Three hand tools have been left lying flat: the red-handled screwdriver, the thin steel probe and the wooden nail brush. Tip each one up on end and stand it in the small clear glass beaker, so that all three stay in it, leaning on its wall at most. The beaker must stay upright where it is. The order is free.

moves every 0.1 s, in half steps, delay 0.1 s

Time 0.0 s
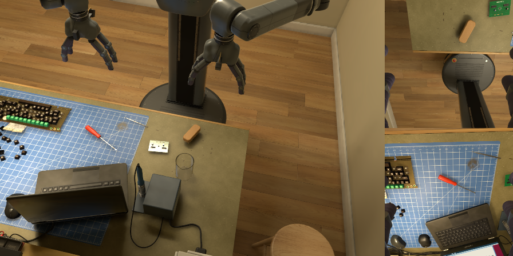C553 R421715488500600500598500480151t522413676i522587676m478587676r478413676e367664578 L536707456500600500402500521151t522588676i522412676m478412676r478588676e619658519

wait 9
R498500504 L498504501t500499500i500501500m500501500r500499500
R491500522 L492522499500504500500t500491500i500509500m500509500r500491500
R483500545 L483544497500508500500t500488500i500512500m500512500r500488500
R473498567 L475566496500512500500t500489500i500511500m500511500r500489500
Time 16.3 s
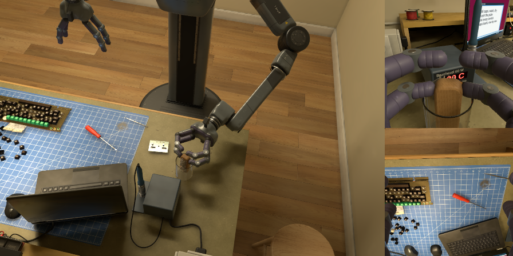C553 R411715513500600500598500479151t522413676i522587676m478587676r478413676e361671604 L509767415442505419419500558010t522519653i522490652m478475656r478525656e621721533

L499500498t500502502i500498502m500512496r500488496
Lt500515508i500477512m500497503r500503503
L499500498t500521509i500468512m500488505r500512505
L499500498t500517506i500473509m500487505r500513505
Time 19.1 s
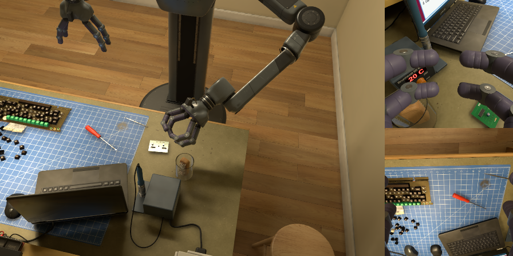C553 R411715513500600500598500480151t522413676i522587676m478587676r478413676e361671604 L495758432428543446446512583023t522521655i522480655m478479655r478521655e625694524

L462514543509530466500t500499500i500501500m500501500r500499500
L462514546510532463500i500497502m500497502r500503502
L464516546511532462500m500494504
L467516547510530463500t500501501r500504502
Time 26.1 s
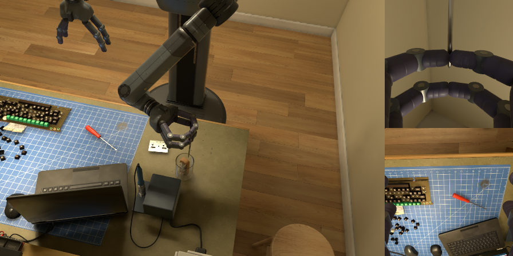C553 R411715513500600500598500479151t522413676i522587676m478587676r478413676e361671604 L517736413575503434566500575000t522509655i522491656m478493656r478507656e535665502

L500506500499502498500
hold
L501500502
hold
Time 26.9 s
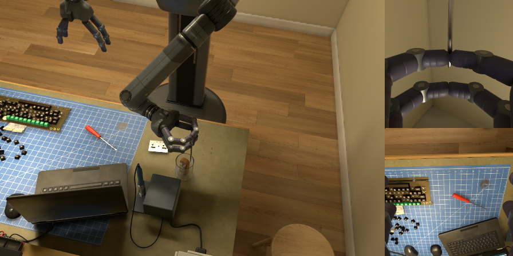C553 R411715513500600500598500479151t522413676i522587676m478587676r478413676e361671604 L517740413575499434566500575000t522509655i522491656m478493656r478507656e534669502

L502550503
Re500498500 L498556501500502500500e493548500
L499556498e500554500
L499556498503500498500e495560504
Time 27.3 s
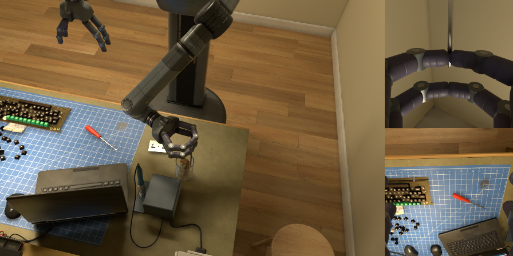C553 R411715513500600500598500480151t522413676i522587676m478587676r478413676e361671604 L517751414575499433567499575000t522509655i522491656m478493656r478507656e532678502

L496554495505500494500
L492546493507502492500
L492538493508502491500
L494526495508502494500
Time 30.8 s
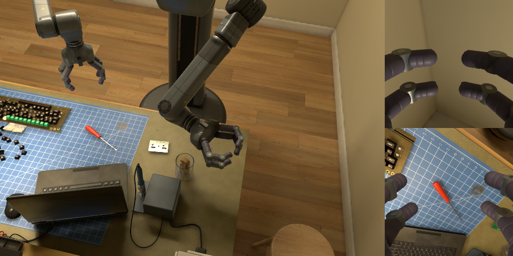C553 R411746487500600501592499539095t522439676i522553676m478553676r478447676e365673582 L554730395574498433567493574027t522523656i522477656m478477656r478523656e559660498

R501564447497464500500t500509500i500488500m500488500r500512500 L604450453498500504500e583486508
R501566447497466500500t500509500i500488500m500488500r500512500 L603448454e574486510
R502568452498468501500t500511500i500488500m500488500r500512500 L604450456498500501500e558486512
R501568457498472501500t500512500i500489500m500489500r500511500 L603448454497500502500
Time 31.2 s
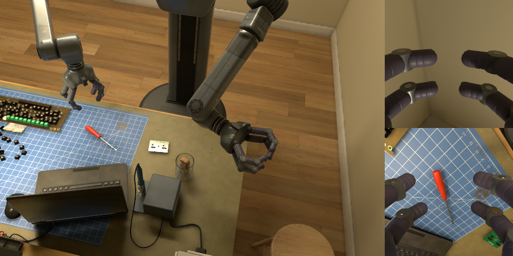C553 R411760475500600501578499563070t522450676i522539676m478539676r478461676e370677570 L578719384575499433567496575027t522523656i522477656m478477656r478523656e576656500

R499566468497478500500t500512500i500495500m500494500r500505500 L604450453497500502500
R499560478497484500500t500512500i500496500m500496500r500504500 L601450455
R499552486498490501500t500501500 L587456463498502501500
R501544492498494501500t500507498i500486496m500486496r500514496 L570464471497502502500
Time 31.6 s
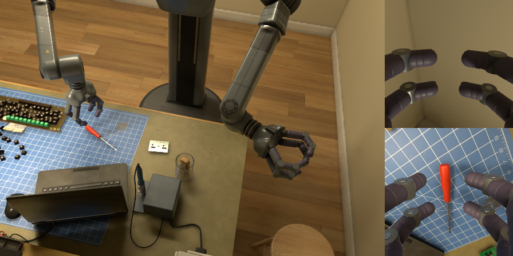C553 R411775467500600501565499576046t522465676i522530676m478529676r478470676e374682563 L601707373575498434566498575027t522523656i522477656m478477656r478523656e585654502

R500534497t500504500i500499500m500499500r500501500 L551474478
R499526498m500502500 L534482485
R499514498t500500501i500505501m500505501r500495501 L515490494
Rt500502501i500503501m500504501r500497501 L504496499
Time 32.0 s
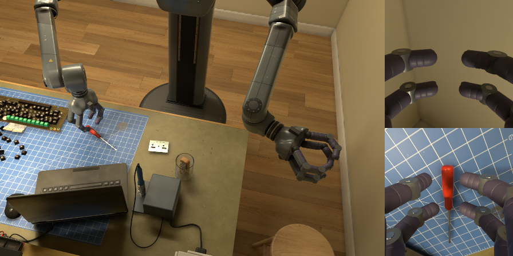C553 R411783466500600501563500578036t522470676i522526676m478526675r478474676e376685560 L614701368574498433567499574027t522523656i522477656m478477656r478523656e589654504

Rt500502500
hold
R500502500
R500516500499500498500e502498496
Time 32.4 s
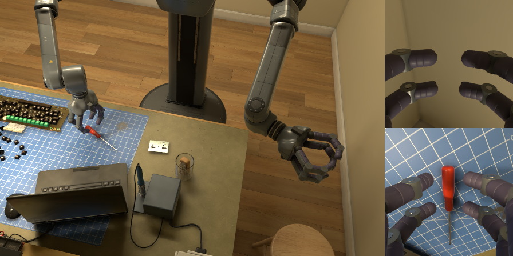C553 R411784466500600500563500577036t522472676i522528676m478528676r478472676e376685560 L614701368574498433567499574027t522523656i522477656m478477656r478523656e590653504

R500532500
R500538500
R500538500
R500528500
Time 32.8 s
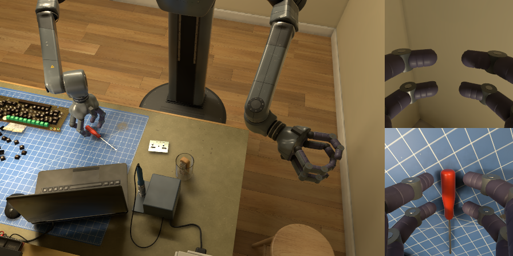C553 R411791466500600500563499577036t522472676i522528676m478528676r478472676e377687559 L614701368574498433567499574027t522523656i522477656m478477656r478523656e590653504

R500520500
R501510502
hold
Rt500509500i500491500m500491500r500509500
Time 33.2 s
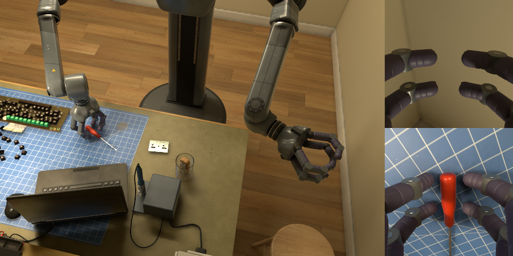C553 R411794466500600500563500577036t522472676i522528676m478528676r478472676e377689558 L614701368574498433567500574027t522523656i522477656m478477656r478523656e590653504

R500504500t500512500i500487500m500487500r500513500
Rt500512500m500487500r500513500
R498504501t500503499i500495498m500495498r500505498
Rt500507496i500488495m500489495r500511495
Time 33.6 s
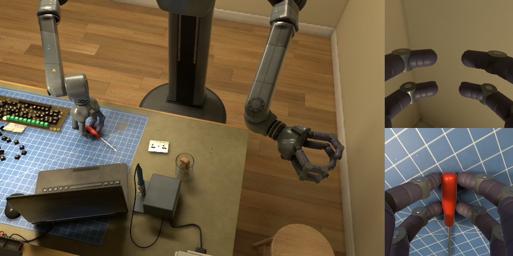C553 R412794466500600500563500577018t522482677i522520677m478519677r478481677e378689558 L614701368574498433567500574027t522523656i522477656m478477656r478523656e590653504

Rt500513494i500480491m500481491r500519491
Rt500516493i500477490m500478490r500522490
Rt500515494i500478491m500479491
Rr500521491
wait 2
R500472500
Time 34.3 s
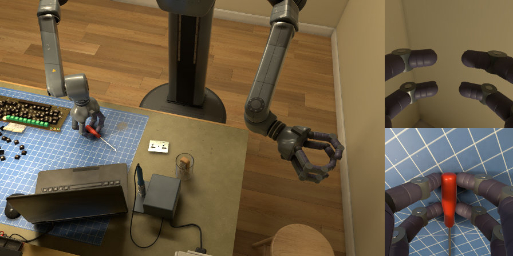C553 R411794466500600500563500577015t522483675i522518675m478517675r478482675e378689558 L614701368574498433567500574027t522523656i522477656m478477656r478523656e590653504

R504440499500498500500
R524412489505488506500
R547404483512478516500
R570416471515468524500
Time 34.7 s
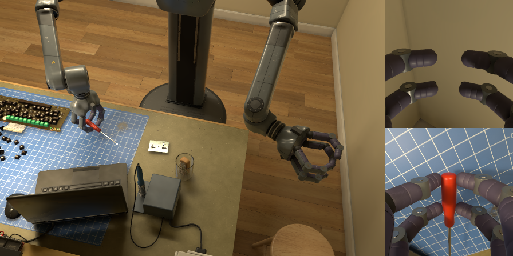C553 R415780465497600502558500581015t522483675i522518675m478517675r478482675e377684558 L613701368574498433567499574027t522523656i522477656m478477656r478523656e590653504

R585438464517460530500
R590452463516458535500
R591454465515458537500
R591452468509458536500e607462429
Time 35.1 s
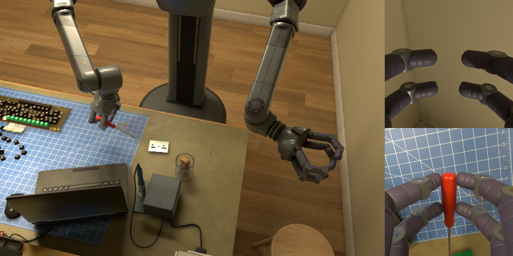C553 R432767457472596509532500595015t522483675i522518675m478517675r478482675e393677541 L614701367574498433567499574027t522523656i522477656m478477656r478523656e590653504

R589454469506458535500
R589454469503456538500
R589456469500456537500
R587456470497458537500
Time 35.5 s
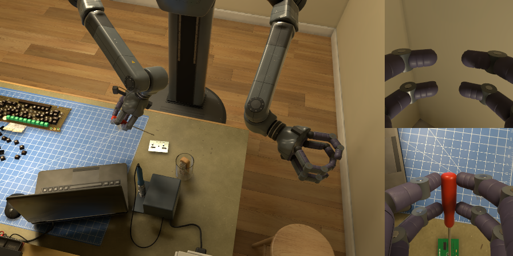C553 R451756450445583499499500600015t522483675i522518675m478517675r478482675e417670527 L614701368574498433567500574027t522523656i522477656m478477656r478523656e590653504

R586458471495458536500
R586456471489458536500
R584456473486458535500
R583456474485458533500
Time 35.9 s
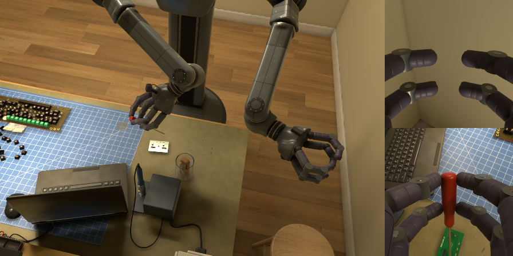C553 R469746442428565475467500594015t522483675i522518675m478517675r478482675e439664522 L614701368574498433567499574027t522523656i522477656m478477656r478523656e590654504

R583458474484458532500
R581460472481458531500
R581458472477456529500
R580458473475456526500e539488506
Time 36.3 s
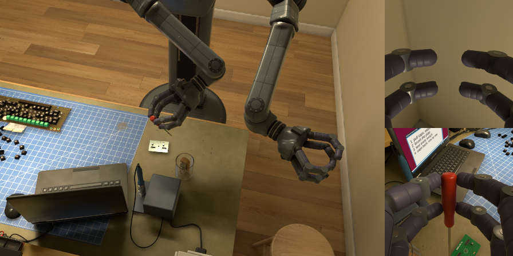C553 R488736435428541444439500579015t522483675i522518675m478517675r478482675e455659522 L614701368574498433567499574027t522523656i522477656m478477656r478523656e590654504

R579458472473458525500e534494505
R577462470472458523500e525500504
R576468471470458520500e521506502
R563496478473466515500e526518501
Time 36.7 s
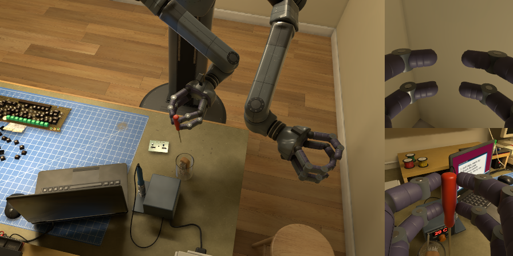C553 R506726427446514417416500555015t522483675i522518675m478517675r478482675e463657524 L614701368574498433567499574027t522523656i522477656m478477656r478523656e589653504

R545524484480474510500
R524538489489484506500
R506534495e504532495
R498522501e494522495
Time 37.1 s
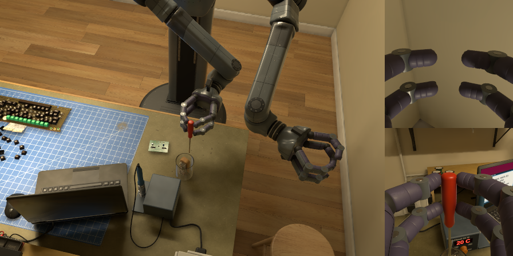C553 R516730423459500409409500541015t522483675i522518675m478517675r478482675e469662524 L614701368574498433567500574027t522523656i522477656m478477656r478523656e590653504

hold
hold
hold
R500512500
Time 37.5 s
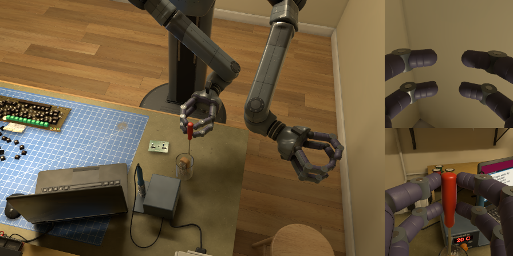C553 R515732424459500409409500541015t522483675i522518675m478517675r478482675e468665523 L614701368574498433567499574027t522523656i522477656m478477656r478523656e590653504

R498526501500500503500
R500540503
R500548503
R500554503e499552496
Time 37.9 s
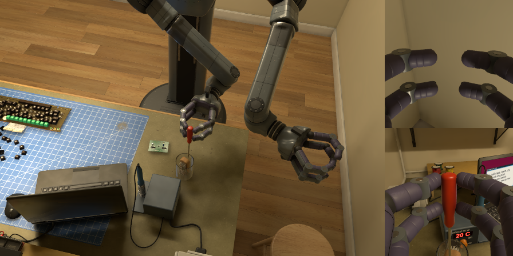C553 R515739424459499409409499541015t522483675i522518675m478517675r478482675e470669523 L614701368574498433567499574027t522523656i522477656m478477656r478523656e590653504

R500556500e494556495
R497556500e500550500
R499554498
R498546497
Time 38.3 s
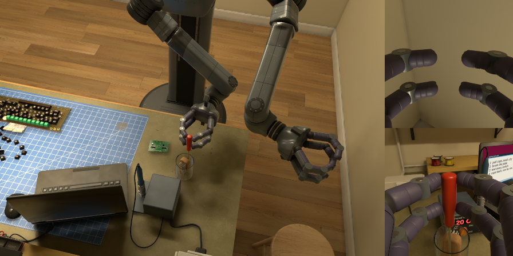C553 R515751424459500409409499541015t522483675i522518675m478517675r478482675e471680523 L614701368574498433567499574027t522523656i522477656m478477656r478523656e590654504

R498536497
R497528500
R497518500
R499508498
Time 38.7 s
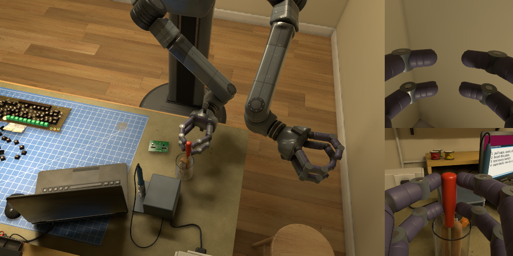C553 R515759423459499409409499541015t522483675i522518675m478517675r478482675e473688524 L614701368574498433567500574027t522523656i522477656m478477656r478523656e590654504

hold
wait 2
Rt500511495i500483493m500485494r500515494
Rt500504498i500494498m500495498r500505498
Rt500499500i500501500m500501500r500499500
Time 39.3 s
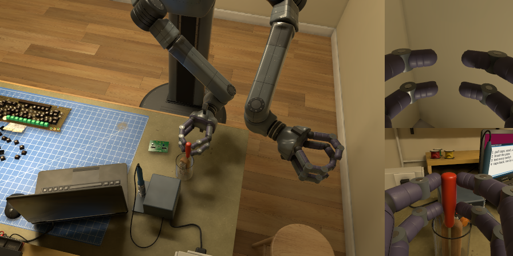C553 R515760423459500409409499541016t522482675i522518675m478518675r478482675e473689524 L614701368574498433567499574027t522523656i522477656m478477656r478523656e590654504

Rt500498500i500502500m500502500r500498500
Rt500497500i500503500m500503500r500497500
Rt500496500i500504500m500504500r500496500
Rt500490500i500510500m500510500r500490500
hold
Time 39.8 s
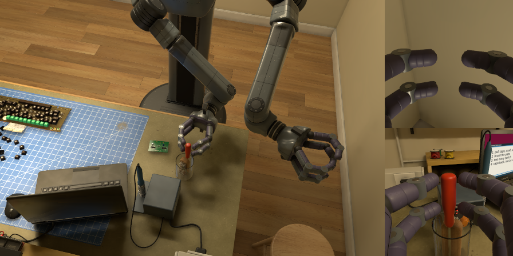C553 R515760423459500409409499541025t522478675i522522675m478522675r478478675e473688524 L614701368574498433567499574027t522523656i522477656m478477656r478523656e590654504

hold
Rt500497501m500503501r500497501
hold
hold
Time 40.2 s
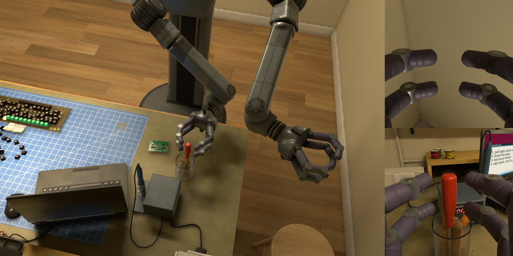C553 R515760423459500409409499541041t522470676i522530675m478530676r478470676e473688524 L614701368574498433567499574027t522523656i522477656m478477656r478523656e590654504

hold
hold
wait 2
R502492509
R506482518501500502500
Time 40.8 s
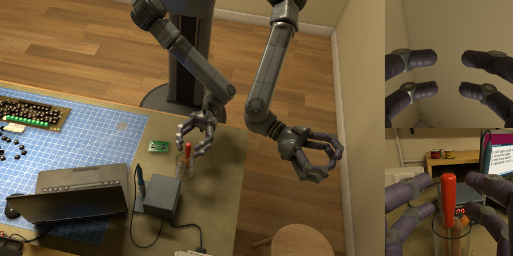C553 R515760423459500409409499541041t522469676i522530675m478530676r478469676e473689524 L614701368574498433567499574027t522523656i522477656m478477656r478523656e590654504

R514474532
R519470543
R521460549
R520448547
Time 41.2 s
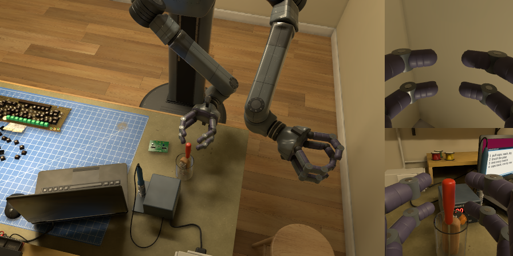C553 R518754431460500408408498540041t522469676i522530675m478530676r478469676e472680523 L614701368574498433567500574027t522523656i522477656m478477656r478523656e590654504

R518442544
R517440540
R515446534
R513456528
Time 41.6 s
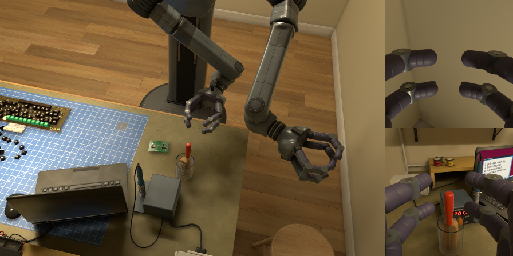C553 R522742439460500408408498540041t522469676i522530675m478530676r478469676e471672523 L614701368574498433567500574027t522523656i522477656m478477656r478523656e590654504

R510468520
R505478514
hold
hold
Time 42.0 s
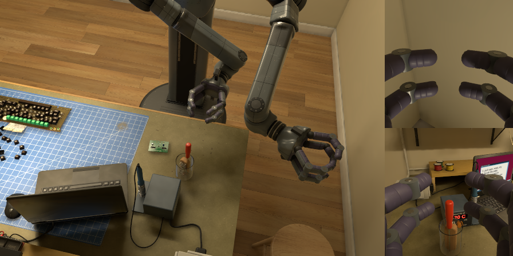C553 R524735444460500408408498540041t522469676i522530675m478530676r478469676e471667524 L614701368574498433567500574027t522523656i522477656m478477656r478523656e590654504

hold
hold
hold
hold
